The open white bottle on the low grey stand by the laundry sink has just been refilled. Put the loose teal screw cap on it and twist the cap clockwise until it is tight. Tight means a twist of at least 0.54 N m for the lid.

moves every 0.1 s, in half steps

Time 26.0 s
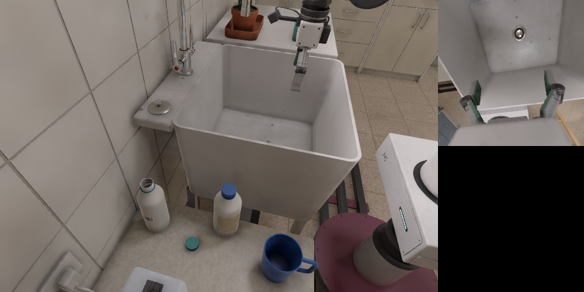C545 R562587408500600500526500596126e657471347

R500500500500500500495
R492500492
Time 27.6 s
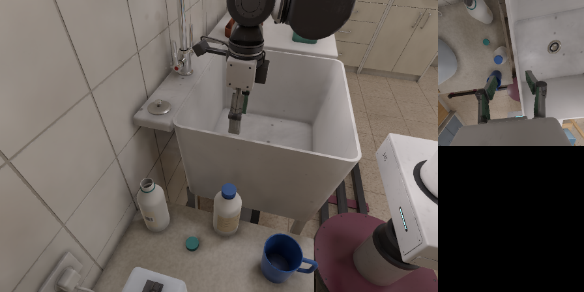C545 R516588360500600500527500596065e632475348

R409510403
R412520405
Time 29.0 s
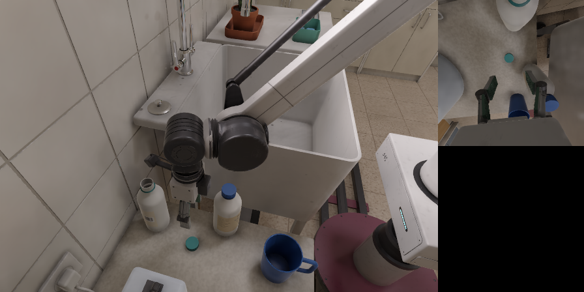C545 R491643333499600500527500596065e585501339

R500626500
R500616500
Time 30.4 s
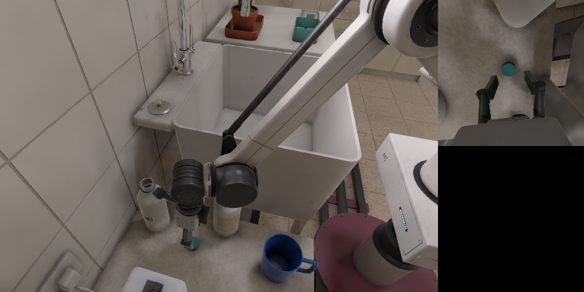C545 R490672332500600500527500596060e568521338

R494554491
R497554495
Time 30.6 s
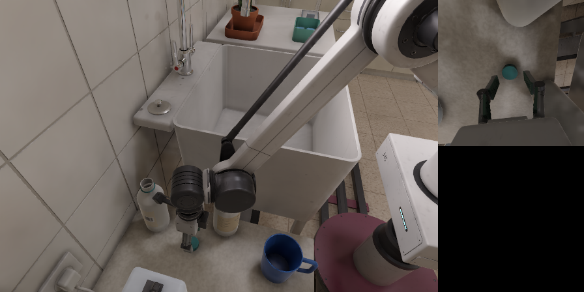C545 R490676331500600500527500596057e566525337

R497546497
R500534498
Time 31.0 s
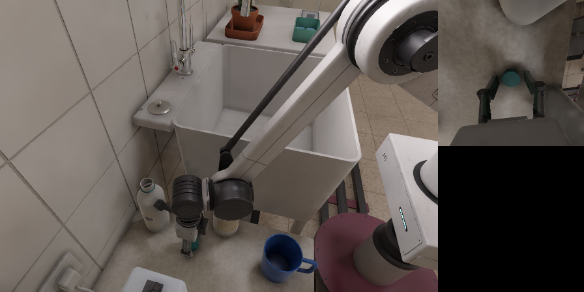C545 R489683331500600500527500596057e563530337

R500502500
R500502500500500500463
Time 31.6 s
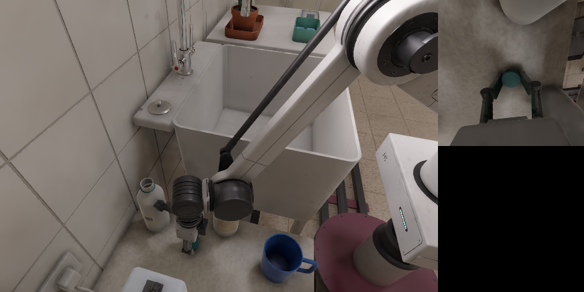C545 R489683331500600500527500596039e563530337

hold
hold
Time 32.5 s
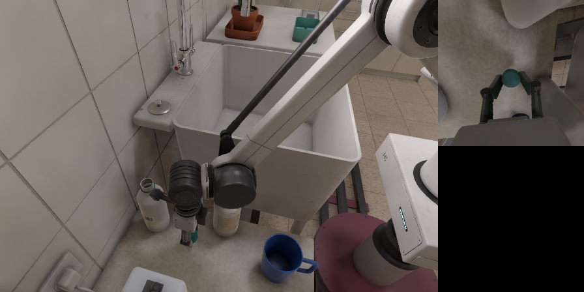C545 R489667331500600500523500597038e570518337

R500364500500426500500
R500362500500402500500
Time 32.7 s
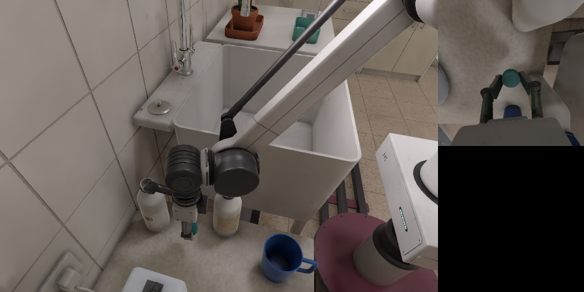C545 R489655331500600500506500600038e576511338

R500362500500386500500
R497362503500380500500
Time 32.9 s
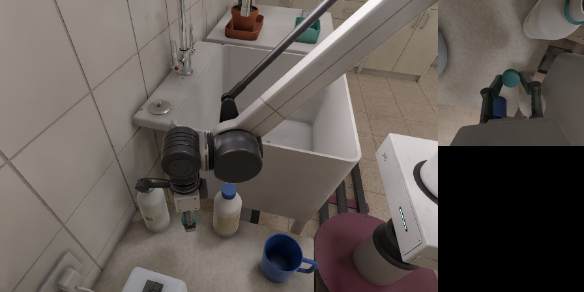C545 R489644331500600500474500597038e582504338

R480370513500378500500
R459382527500378500500
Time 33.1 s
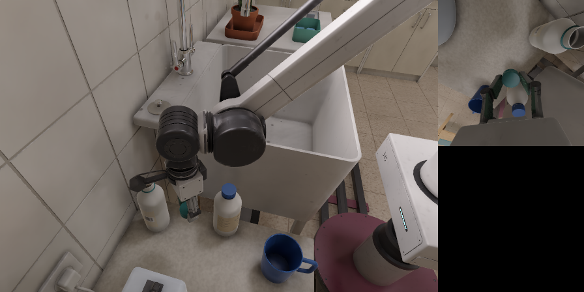C545 R488632331501600500442501581038e588499339

R430412544500378500500
R407444559500378502500
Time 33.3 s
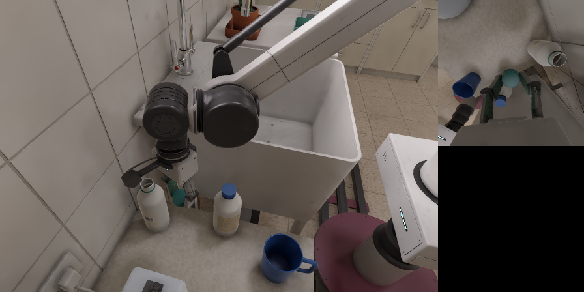C545 R484623334501600500417501556038e589498340

R392478569500378502500
R391500571500382502500
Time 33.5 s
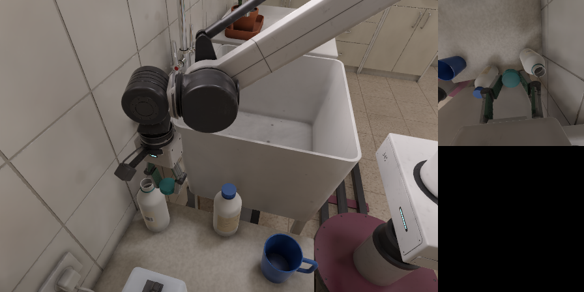C545 R475620340501600500403501523038e585501343

R405518562500398502500
R423532550500420502500
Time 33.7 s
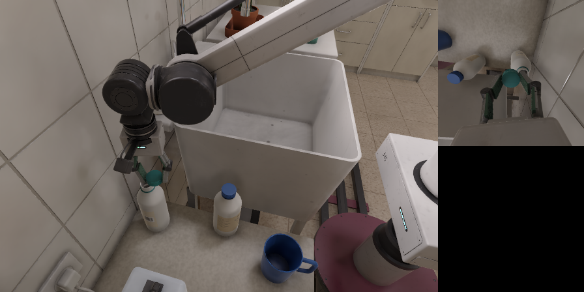C545 R466621346501600500400501491038e580507345

R452538531500452502500
R473538518
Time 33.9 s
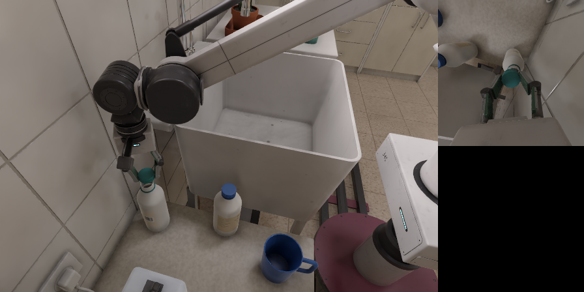C545 R461624349501600500404501473038e576511346

R491526506
hold
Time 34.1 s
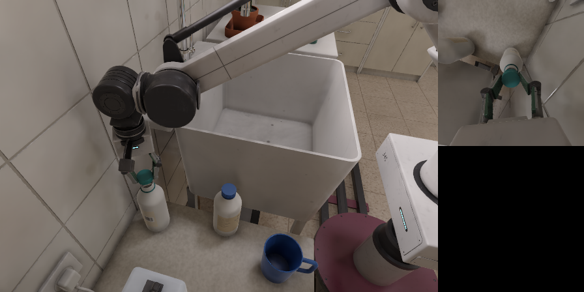C545 R460627350500600500405500470038e574513347

hold
hold
hold
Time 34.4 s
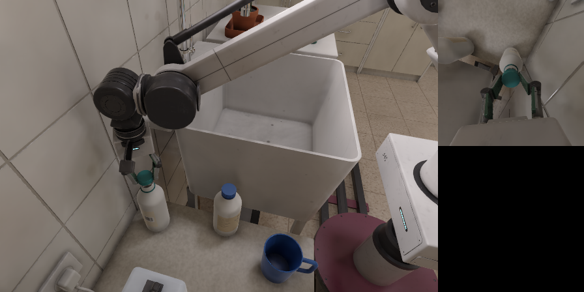C545 R460627350500600500405500470038e574513347

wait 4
R500502500
R498506502
R498510502
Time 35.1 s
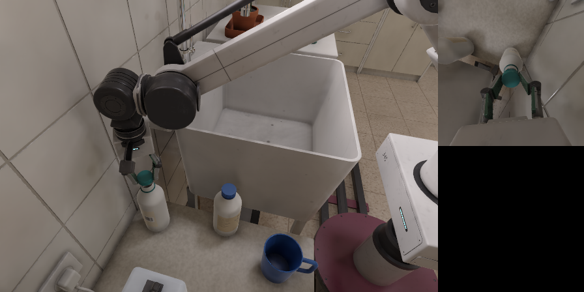C545 R460628350500600500405500470038e574513347

R500514502
R500514502
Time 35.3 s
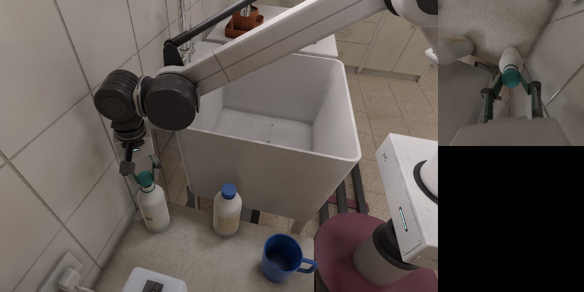C545 R460629350500600500405500470038e574514347

R500514502
R500512500
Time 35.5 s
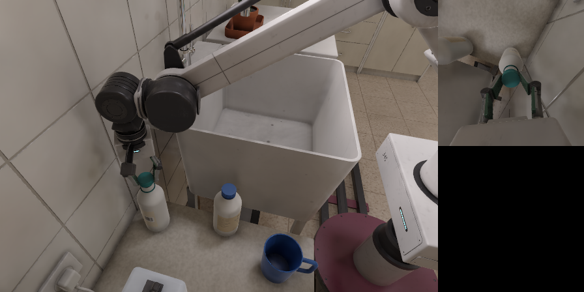C545 R460630350500600500405500470038e573514347

R500512500
R500512500
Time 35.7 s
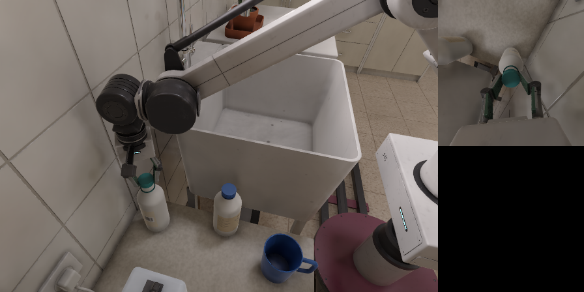C545 R460631350500600500405500470038e573515347

R500514500
R500514500
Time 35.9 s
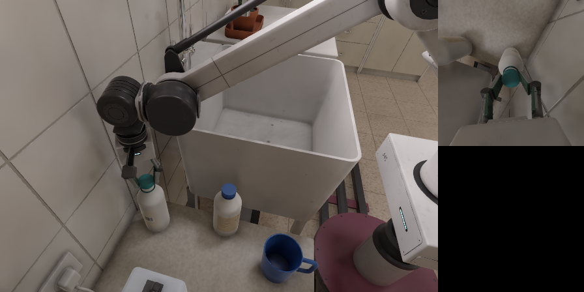C545 R460632350500600500405500470038e572515347

R500512500
R500512500
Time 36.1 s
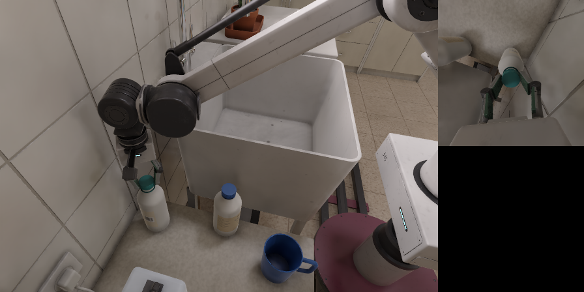C545 R460633350500600500405500470038e572516347

R500512500
R500500500
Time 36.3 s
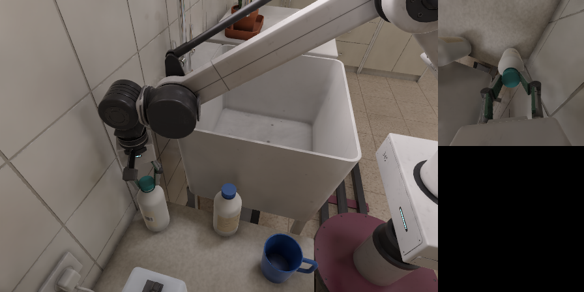C545 R460634350500600500405500470038e572516347

hold
hold
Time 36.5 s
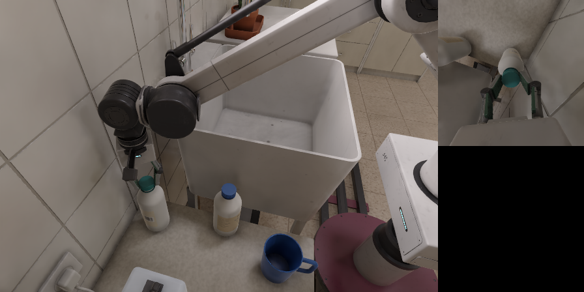C545 R460634350500600500405500470038e572516347

hold
hold
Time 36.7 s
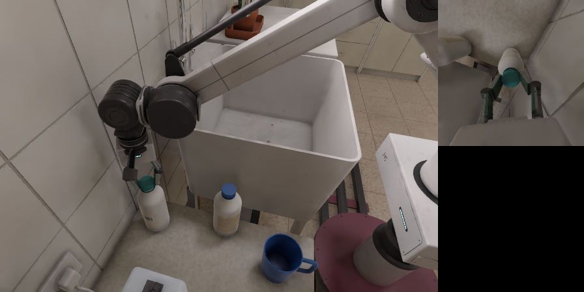C545 R460634350500600500405500470038e572516347

hold
hold
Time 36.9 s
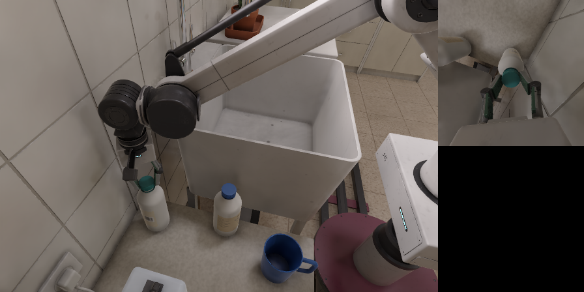C545 R460634350500600500405500470038e572516347

R500502500
R500506500500502500500
R500508500500514500500
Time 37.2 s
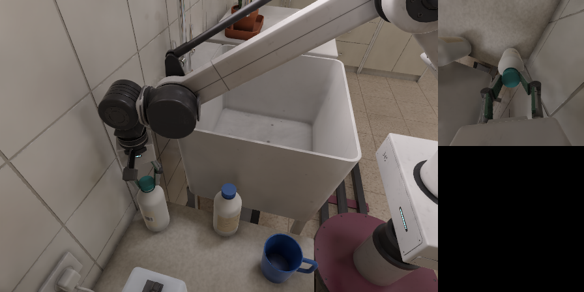C545 R460634350500600500405500470038e572516347

R500512500500534500500
R500512500500570500500
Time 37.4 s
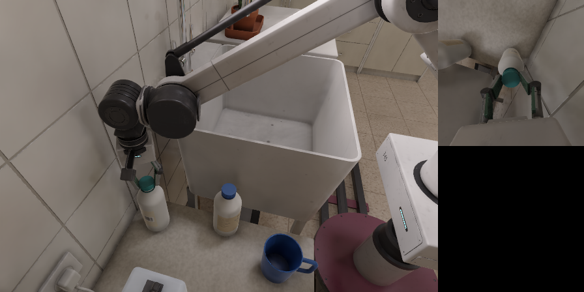C545 R460634350500600500403500477038e572516347

R500512500500602500500
R500512500500624500500
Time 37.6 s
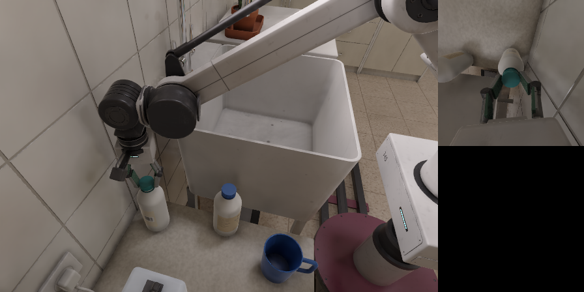C545 R460634350500600500400500503038e572516347

R500512500500632500500
R502512500500634500500
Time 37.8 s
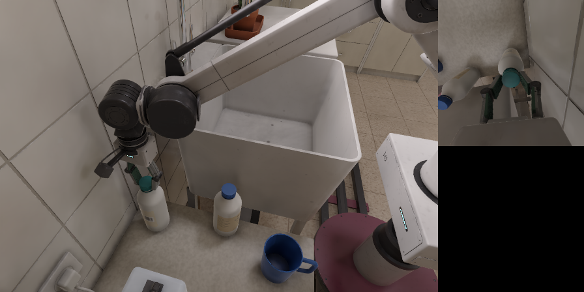C545 R460634350500600500408500540038e572516347

R502512500500636500500
R502512498500636500500
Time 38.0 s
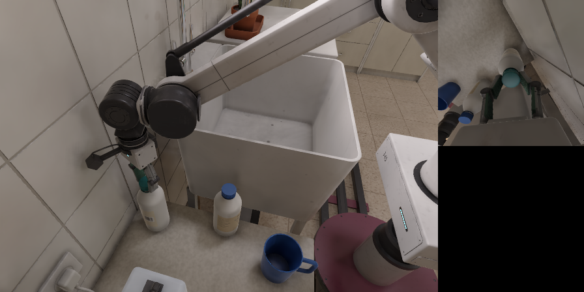C545 R460634350500600500431500572038e572516347

R500512498500636500500
R500512498500636500500
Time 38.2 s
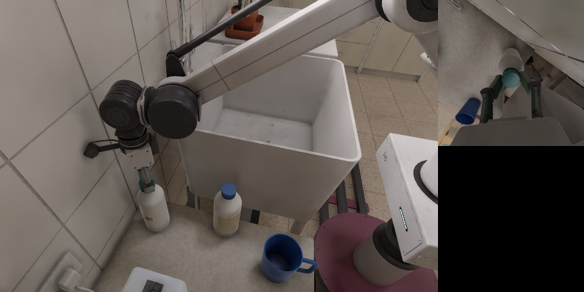C545 R460634350500600500464500593038e572516347

R500512498500636500500
R500512498500634500500
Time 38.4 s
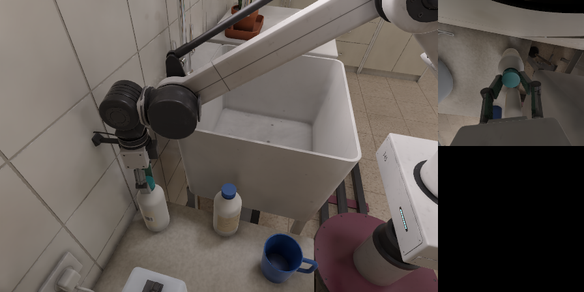C545 R460634350500600500503500600038e572516347

R500512498500630500500
R500512498500606500500
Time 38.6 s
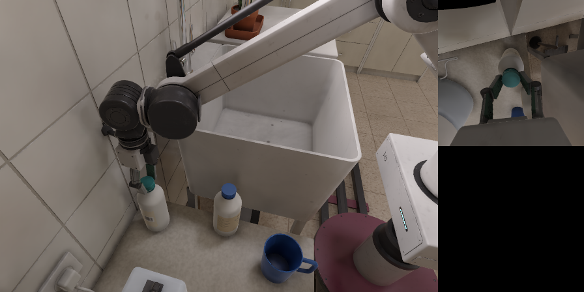C545 R460634350500600500541500591038e572516347

R500512498500578500500
R500512500500558500500
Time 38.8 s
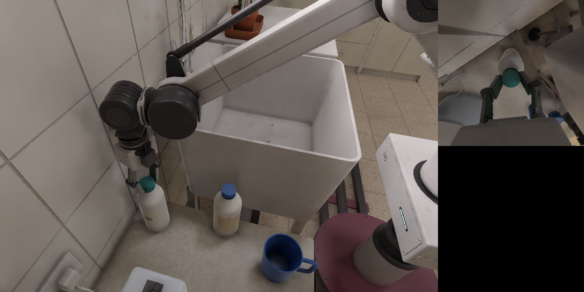C545 R460634350500600500563500578038e572516347

R500512500500548500500
R500512500500546500500
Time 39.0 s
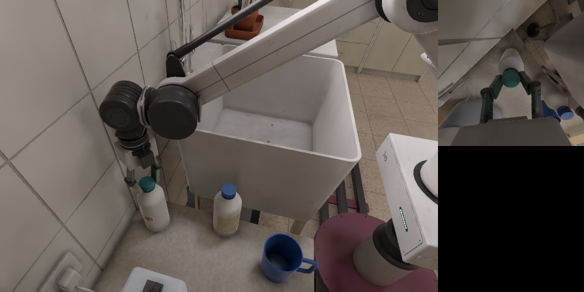C545 R460634350500600500574500568038e572516347

R500512498500550500500
R500512498500576500500
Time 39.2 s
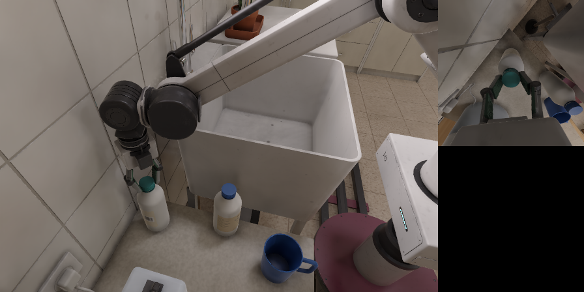C545 R460634350500600500582500557038e572516347

R500512498500604500500
R500512498500624500500
